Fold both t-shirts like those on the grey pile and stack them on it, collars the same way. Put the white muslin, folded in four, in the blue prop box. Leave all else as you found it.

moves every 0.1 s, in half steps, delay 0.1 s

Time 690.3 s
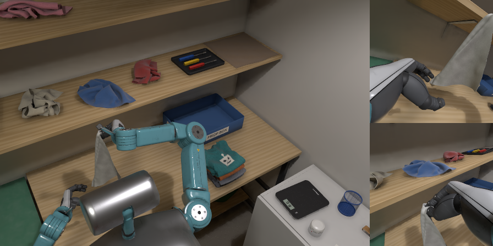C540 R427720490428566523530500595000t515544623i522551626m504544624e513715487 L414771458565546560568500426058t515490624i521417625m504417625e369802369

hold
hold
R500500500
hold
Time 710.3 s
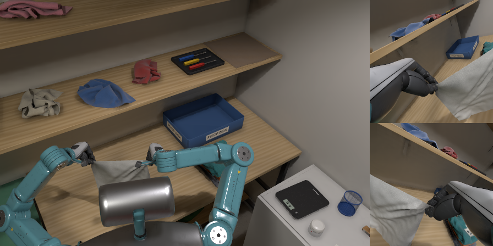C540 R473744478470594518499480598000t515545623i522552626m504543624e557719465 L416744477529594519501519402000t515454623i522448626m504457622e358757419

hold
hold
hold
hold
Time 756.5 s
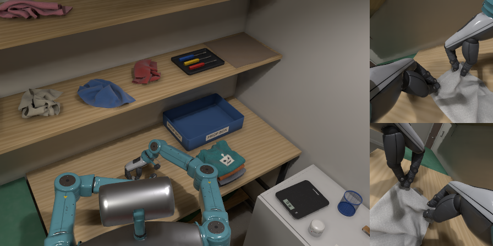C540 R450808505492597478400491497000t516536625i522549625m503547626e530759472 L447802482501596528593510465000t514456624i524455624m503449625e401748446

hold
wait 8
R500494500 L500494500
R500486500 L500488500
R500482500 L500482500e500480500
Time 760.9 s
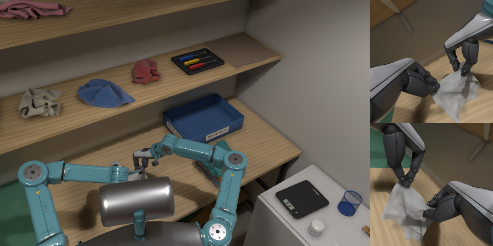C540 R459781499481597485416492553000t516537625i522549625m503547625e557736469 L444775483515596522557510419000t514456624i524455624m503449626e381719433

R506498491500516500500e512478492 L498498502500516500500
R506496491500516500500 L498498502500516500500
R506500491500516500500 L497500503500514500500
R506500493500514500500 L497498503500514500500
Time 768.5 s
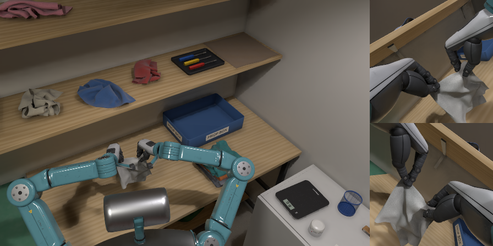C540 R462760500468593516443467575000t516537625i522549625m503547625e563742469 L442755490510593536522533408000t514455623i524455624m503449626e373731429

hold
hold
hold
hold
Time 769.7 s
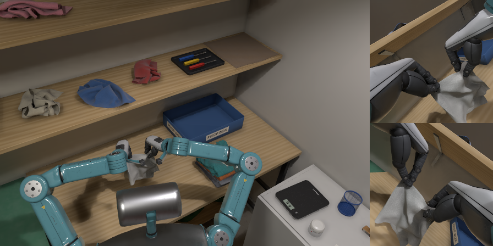C540 R471760507468593516442467574000t516537625i522549625m503547625e573742477 L451755497509593536524533409000t514455623i524455624m503449626e384732434

B519445510
B520441511
B521438512
B522437512
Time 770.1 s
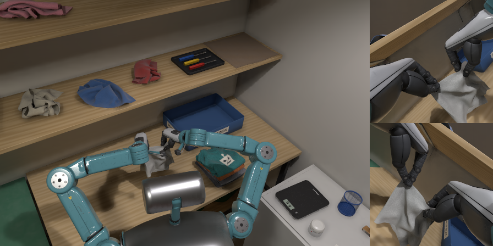C540 R489761520467593515439467572000t516537625i522549625m503547625e591742493 L469755509508593537526533410000t514455623i524455624m503449626e403732444

B522436512
B522436512
B521437512
B520440511
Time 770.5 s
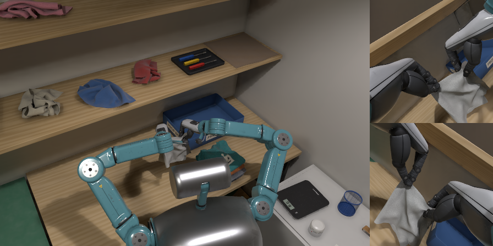C540 R509761536467593513437467570000t516537625i522549625m503547625e612742513 L489755524507593537530533411000t514455623i524455624m503449626e426732457

B519444510
B518449509
B516455509
B513461508
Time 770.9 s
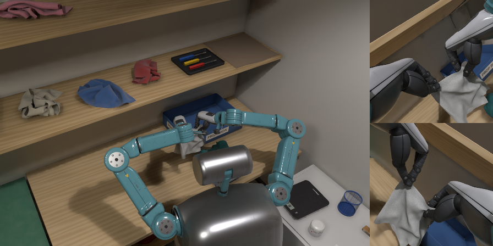C540 R526761551466593512434467568000t516537625i522549625m503547625e630742531 L507755539506593537533533412000t514455623i524455624m503449626e446732470

B510468506
B508476504
B505484503
B503492502
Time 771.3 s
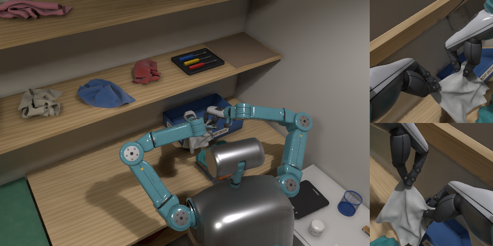C540 R536761559466593512433467567000t516537625i522549625m503547625e640742542 L517754547505593537534533412000t514455623i524455624m503449626e457731477

hold
hold
hold
hold
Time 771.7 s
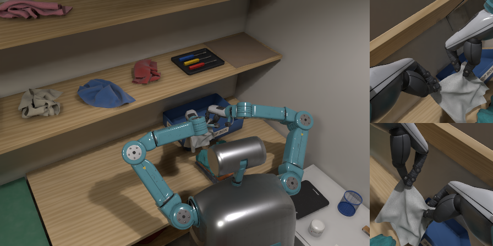C540 R537761561466593511433467566000t516537625i522549625m503547625e641742544 L518755548505593537535533412000t514455623i524455624m503449626e459731478

hold
hold
hold
hold
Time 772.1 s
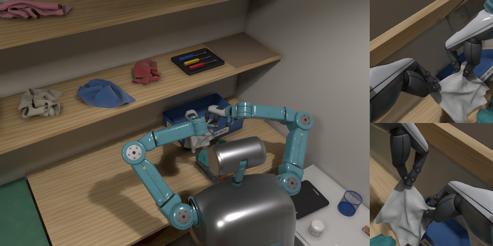C540 R537761561466593511433467567000t516537625i522549625m503547625e641742544 L518755548505593537535533412000t514455623i524455624m503449626e459732478

hold
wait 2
R502500507 L501500509
R503500516 L503500516
R505502521502500501500 L505500521502500501500
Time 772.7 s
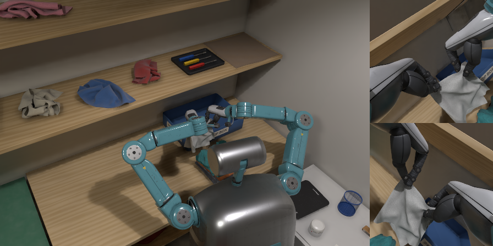C540 R537760561466593512433467566000t516537625i522549625m503547625e641742544 L518754549505593537535533412000t514455623i524455624m503449626e459732478

R506502524 L504500523
R506500524502502501500 L504502525502502501500
R504502525 L504502525
R504502525501500503500 L503502527502500501500
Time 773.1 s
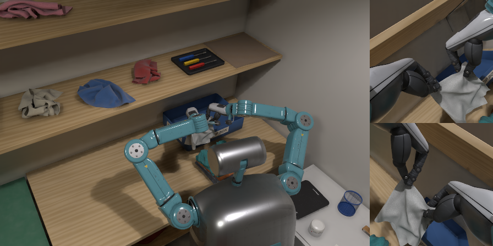C540 R538761566466593513433466566000t516537625i522549625m503547625e642743544 L519755554505592538534534412000t514455623i524455624m503449626e461732481

R505502527501500503500 L505502527502500501500
R507502528502502501500 L506504530
R506504530502502501500 L504504529504502501500
R504504529 L503504531
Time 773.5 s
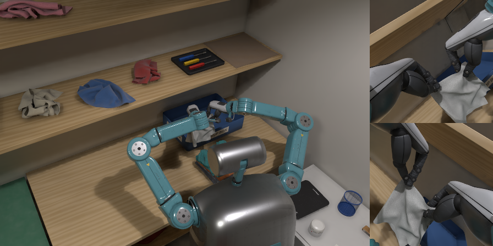C540 R539761572465593514434465567000t516537625i522549625m503547625e643745545 L520755560504592539534535413000t514455623i524455624m503449626e463733484

R504504529504500501500 L505504532
R505504532 L505504532502500501500
R505504532502502501500 L503504531e513500511
R503504533501502503500 L503504533504500501500
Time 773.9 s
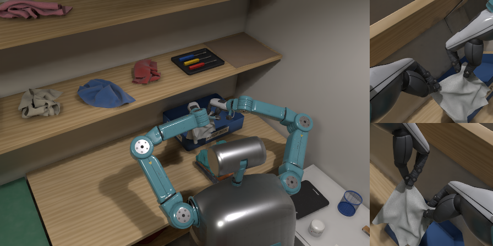C540 R540762578465592515434464566000t516537625i522549625m503547625e643748546 L521756566504592540533537413000t514455623i524455624m503449626e465735488

R503504533 L503504533
R504506536502500501500 L504508536
R504506536e495502502 L501506537
R503506537 L503506537
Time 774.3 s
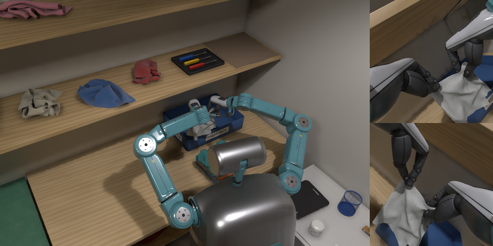C540 R541763586464592516435463566000t516537625i522549625m503547625e642750547 L522757574503591541533538413000t514455623i524455624m503449626e469736491

R503508539 L503508539
R503508539 L503508539
R503510537 L501510539e518506515
R501510537 L501512537
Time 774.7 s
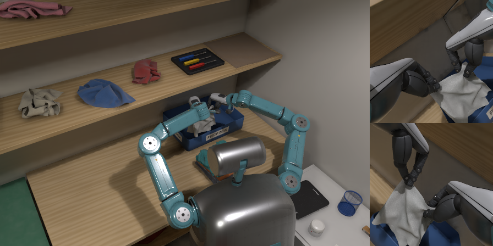C540 R541765594464592517435462566000t516537625i522549625m503546625e641751548 L522759582503591541533538413000t514455623i524455624m503449626e472738495

R501512537 L502512535
R500514534 L503512533
R502514530 L502512530
R501514526 L501514526
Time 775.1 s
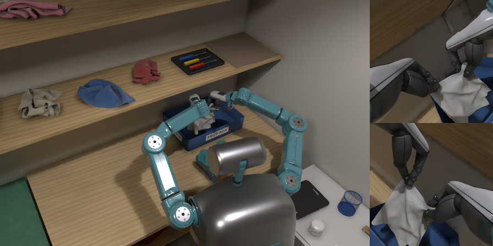C540 R541767602464592516435462566000t516537625i522549625m503546625e639753549 L523761590503591541533538413000t514455623i524455624m503449626e476740498

R500514523 L500514523
R499514519 L499516519
R500516517 L498516516
R500516513498502499500 L498516512498502499500
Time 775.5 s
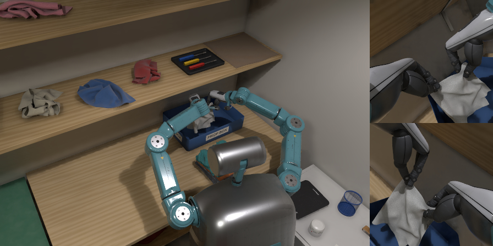C540 R541770607464592517435462566000t516537625i522549625m503546625e637755551 L523764595503591541533538413000t514455623i524455624m503449626e479743501

R498518510496502499500 L498518510
R497522508497500497500 L497522508496500499500
R498524506497500497500 L500524506496500499500
R500522506496500499500 L500522506497500497500
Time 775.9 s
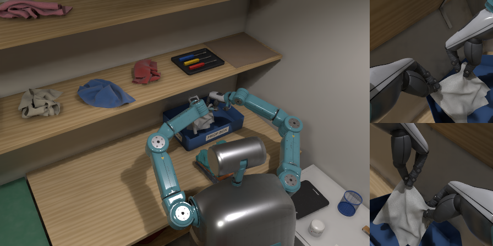C540 R541774609465592515435464567000t516537625i522549625m503546625e635757551 L522769597504592540532536413000t514455623i524455624m503449626e479745502

R500520504496500499500 L499520504497500497500
R499512502 L499512502e499498502
hold
hold
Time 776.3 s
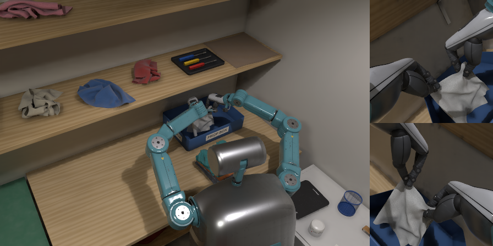C540 R541779610466593513435467568000t516537625i522549625m503547625e635759552 L522773598506593538533534412000t514455623i524455624m503449626e479747503

hold
hold
R500500500
hold
hold
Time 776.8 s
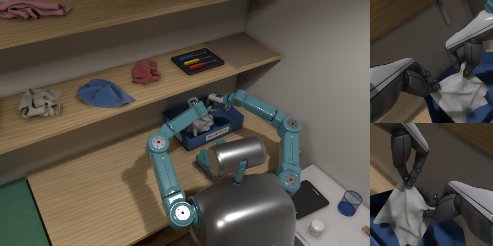C540 R541778610466593513435467568000t516537625i522549625m503547625e635759552 L522772598506592538533534412000t514455623i524455624m503449626e479747503

hold
hold
hold
R504502495498500499500 L502502494498500499500
R506504489497500497500 L506504489496500499500
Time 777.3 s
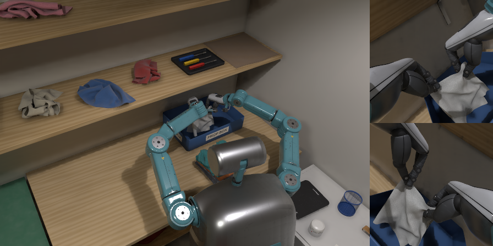C540 R541779610466593513435467568000t516537625i522549625m503547625e635759552 L522773598506593538533534412000t514455623i524455624m503449626e479747503

R509504486497500497500e510490495 L507504486494500498500
R509506486494500498500 L508504484494500498500
R510506484494500498500 L507506486495500496500
R509508486495500496500 L509508486495500496500
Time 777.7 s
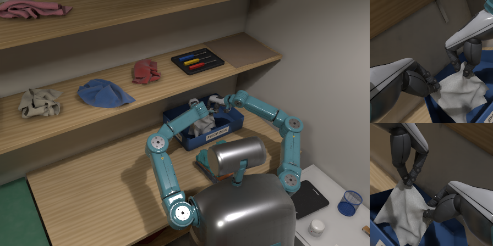C540 R543780607468594510434470569000t516537625i522549625m503547625e637758551 L524774595507594534533530411000t514455623i524455624m503449626e479746503

R507508486495498496500 L509510486495500496500
R507510488493498495500 L507510488494500498500
R507512488493500495500 L504512489492500497500
R506514489492500497500 L506514489493500495500
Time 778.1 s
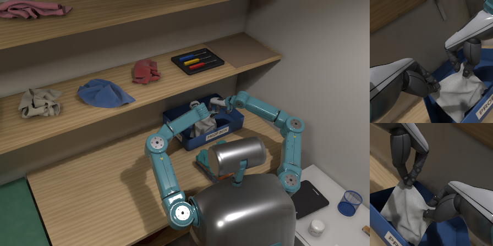C540 R545782604471596506433475570000t516537625i522549625m503547625e638758551 L526776592510595531534526410000t514455623i524455624m503449626e478747503

R505514491492500497500 L506516489493500495500
R505516491493500495500 L505516491493500495500
R505520491493500495500 L505518493493500495500
R505522493493500495500 L505522493492500497500
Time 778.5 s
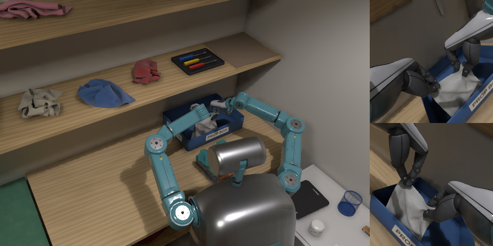C540 R546785601474596501432481571000t516537625i522549625m503547625e639758551 L527779589513596526535520408000t514455623i524455624m503449626e478748503

R503524497493500495500 L504524495492500497500
R501524498495500496500 L501524498495500496500
R499524502 L497524503497500497500
R495524507498500499500 L495524509
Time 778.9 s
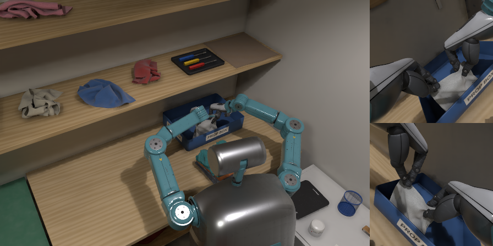C540 R547790600476597497432486572000t516537625i522549625m503547625e638760551 L528784589516596522535515408000t514455623i524455624m503448626e477750504

R493522512 L493522512e501506503
R491518514 L491518514
R491512514502500501500 L490512516502500501500
R490510516504500501500 L489510517
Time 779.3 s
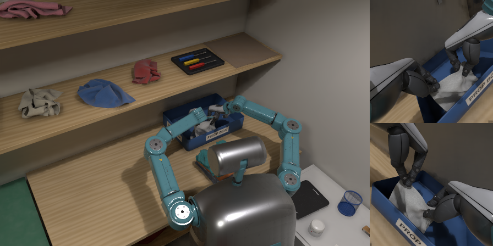C540 R545795603476597496432486572000t516537625i522549625m503547625e636762552 L526789591516596521535514408000t514455623i524455624m503448626e477752504

R489508517 L486510520501498503500
R489506519502500501500 L485508522
R489504519503500503500 L485506522504500501500
R489506519 L487506523
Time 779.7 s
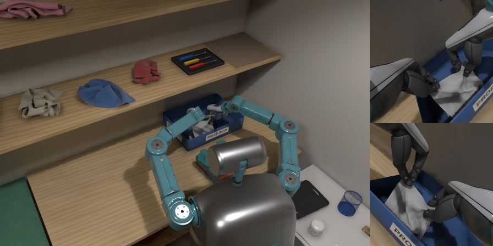C540 R543796607476597498432484571000t516537625i522549625m503547625e633763553 L523790596515596522536516408000t514455623i524455624m503448626e478754505

R487506519502500501500 L485506522504500501500
R486506520502500501500 L485506522
R489508519504500501500 L485508522501500503500
R491510518 L488510521503500503500
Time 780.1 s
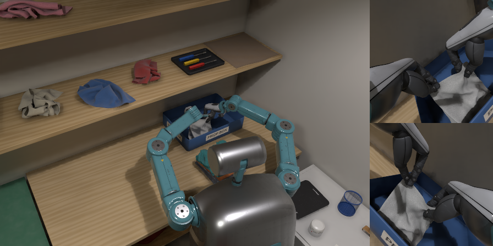C540 R540797611475597499432483571000t516537625i522549625m503547625e629765554 L520792601514596524535518408000t514455623i524455624m503448626e479757506

R491510518503502503500e486500503 L489512519
R488510515 L487512519504500501500
R490510516504500501500 L487512519504500501500
R492510516504500501500 L489512519504500501500
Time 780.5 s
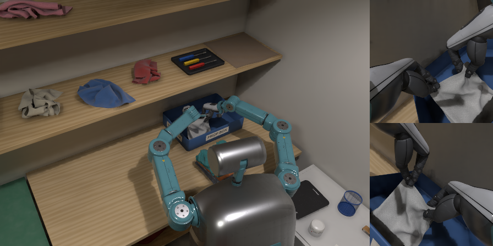C540 R538800614473596501432480571000t516537625i522549625m503547625e626765555 L517794605512596526535520409000t514455623i524455624m503448626e481759508

R492512516504500501500 L489514517504500501500
R491512514504500501500 L489516517
R491512514503500503500 L487514517503500503500
R493512512 L490514516
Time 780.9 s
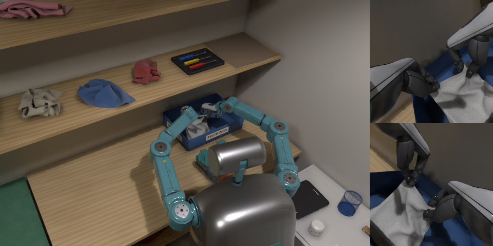C540 R536802618472596504433478570000t516537625i522549625m503547625e623768555 L515797609512595528535522409000t514455623i524455624m503448626e482762509

R493512512502500501500 L491516514e508504503
R493512512502500501500 L491516514502500501500
R494512511502500501500 L491512514
R495512509 L491516512502500501500
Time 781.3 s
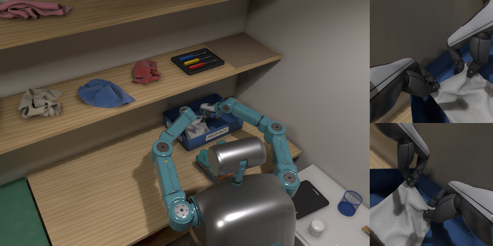C540 R534805620471596505433476570000t516537625i522549625m503547625e620770556 L513800612510595529534524409000t514455623i524455624m503449626e483763510

R495512509502500501500 L492516510
R495512509 L494514511
R495512509 L494514511502500501500
R495512507 L494516511
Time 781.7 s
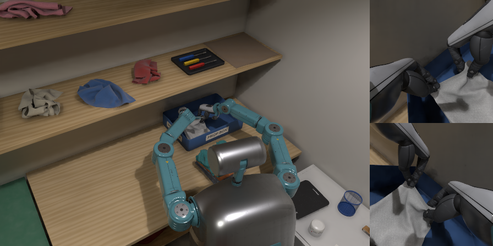C540 R533807622471596506433475570000t516537625i522549625m503547625e618772556 L512804614510595530534525409000t514455623i524455624m503449626e485766510

R495512507502500501500 L493514508
R497510508 L495514507
R498510506 L495514507
R498510506 L495512507502498501500
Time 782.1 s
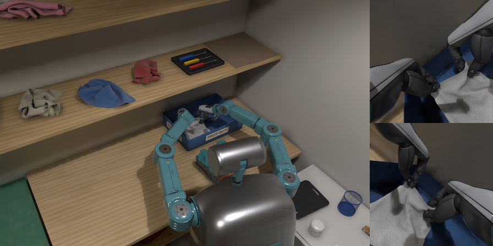C540 R532810624471595506433475570000t516537625i522549625m503547625e616773556 L511807616510595530534525409000t514455623i524455624m503448626e486768511

R499506504 L496506505
L497502501
hold
hold
R499504502 L497504503
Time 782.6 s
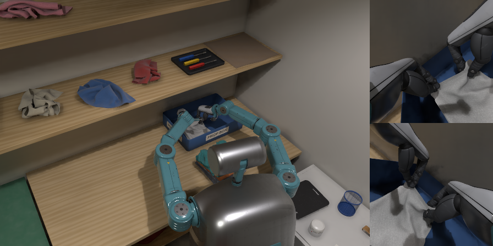C540 R532811624471595506433475570000t516537625i522549625m503547625e615774556 L510808617510595531535526410000t514455623i524455624m503448626e487769511

R499506504 L496508505
R498510506 L495512507t503485494i496509496m501507496
R497510508501500503500 L495512507t503486494i496508496
R497510508 L495514509501502503500t503487495m501506497
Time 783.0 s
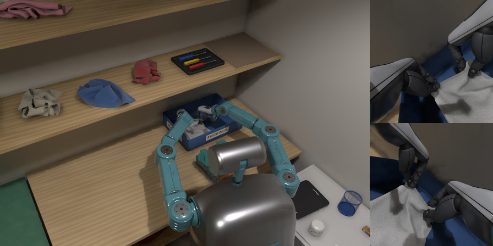C540 R531812625470595506433475570000t516537625i522549625m503547625e614775556 L509810618510595531535526410000t514455623i525456624m503448626e488770512

R498510506 L495514507t503484493i495509496m501508496
R498512506 L495516507t504480491i496511494m501509495
R496514505 L493516506t504478489i496514493m502510495
R498514506502500501500 L494516504t505475487i496516491m502511494
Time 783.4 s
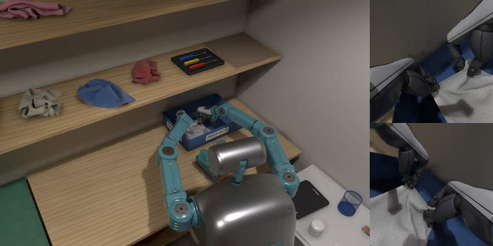C540 R530815626470595507433474570000t516537625i522549625m503547625e612777555 L509813619509594531533527410000t513454623i522456624m503448626e490773512

R498512506 L494516504t506472485i497519489m502512493
R499512504 L496516505t507471484i497519489m501513493
R501512503 L497516503502500501500
R501510503 L497514503
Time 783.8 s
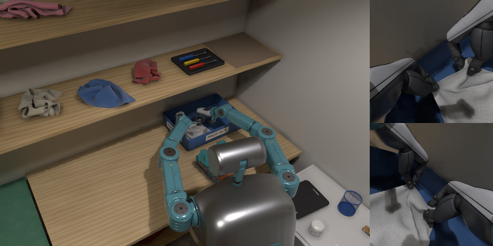C540 R530818627469595508433473569000t516537625i522549625m503547625e610779555 L508816620509594532534527410000t514453623i521456623m507448626e491775513

R499508502502500501500 L497512501t505474486i497517490m497512493
R499506502 Lt505471484i496519489m497514492
hold
L497500501
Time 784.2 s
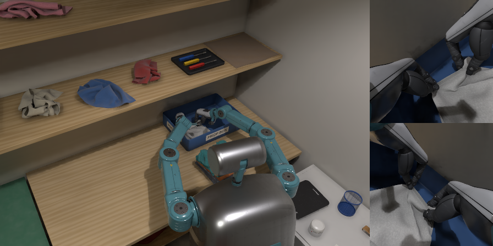C540 R529819628469595508433472569000t516537625i522549625m503547625e610780555 L508818621509594532533528410000t514453623i521456623m507447626e491776513

Lt504475486i496517490m496513493
Lt503482491i497513493m496511494
Lt503488495i498508496m499509496
Lt505485493i498509495m502510495
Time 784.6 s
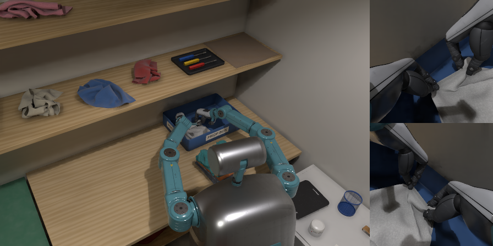C540 R529819628469595508433472569000t516537625i522549625m503547625e610780555 L508818621509594532533528410000t512452622i521457623m503447626e492776513

Lt506481491i498512494m502511494
Rt504536482i496476487m502489493 Lt506480490i498513493
R499498502t503526488i498485492m502496496 Lt505489495i499505497m500506496
R498498506t500506496i499504499m501510499 L495500502t503506500i501491501m499496498
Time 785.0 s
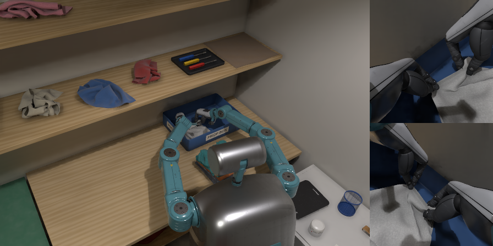C540 R529819628469595508433472569000t516537625i522549625m504547625e610780555 L508818621509594532533528410000t513452622i521457623m505446626e492776513

R497498508t500491499i500516501m500516500 L497498503t503519502i501479503m500489499
R496498505497500501500t500487501i501516500m500514500 L499498504t503522503i500480502m501489499
R496498505t500486502i501514500m500513501 Lt504523504i500484503m501492500
R495498507500500500500t500494500i500506499m500507500 L501498503t501508501i499494500m500497500
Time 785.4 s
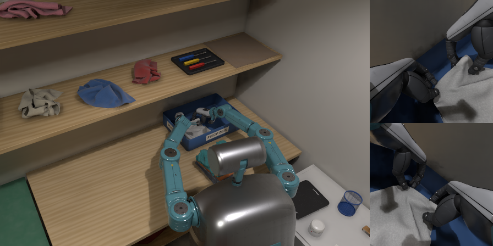C540 R529819629469595507434473570020t515529624i521565626m504563625e607780555 L507818621509594532534528410017t515469624i522438625m504435625e492776513

R493498506t500499500i500501500m500503500 L500498504t500501500
R496498505 L499498504500498500500
R497498508 L499498504m500501500
R495498507
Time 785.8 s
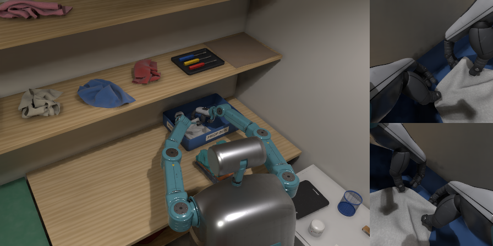C540 R528818631469595508434473570027t515526624i521568625m504568625e604780554 L507818622509594532534528410023t515473624i521435625m504434625e494777513

R497498503
hold
L500500500
hold
hold
